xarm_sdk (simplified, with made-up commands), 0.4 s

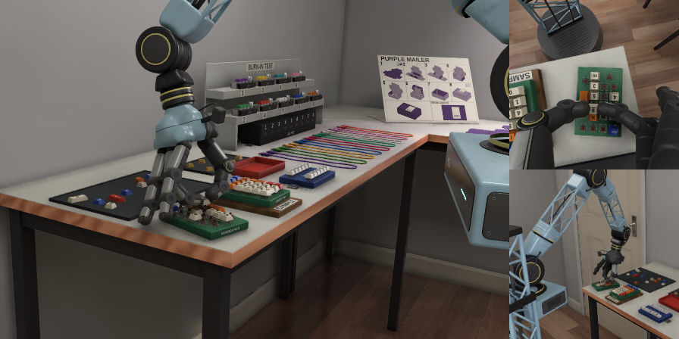R 583 -29 38, -35 15 -93, 50 86 -5, 10, tips 0 -19 158, 30 110 168, 0 15 160, -30 112 168. Camera 286 900 340, 21 -95 -24, -97 -23 4
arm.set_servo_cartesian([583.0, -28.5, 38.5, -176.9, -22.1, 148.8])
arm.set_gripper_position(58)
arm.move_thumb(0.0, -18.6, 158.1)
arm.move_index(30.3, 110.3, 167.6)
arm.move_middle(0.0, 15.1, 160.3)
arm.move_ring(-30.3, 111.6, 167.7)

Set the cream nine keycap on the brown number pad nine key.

arm.set_servo_cartesian([581.4, -26.7, 31.0, -179.5, -22.4, 149.3])
arm.set_gripper_position(0)
arm.move_thumb(0.0, -16.9, 156.8)
arm.move_index(30.3, 110.4, 167.5)
arm.move_middle(0.0, 11.7, 158.8)
arm.move_ring(-30.3, 116.4, 163.9)
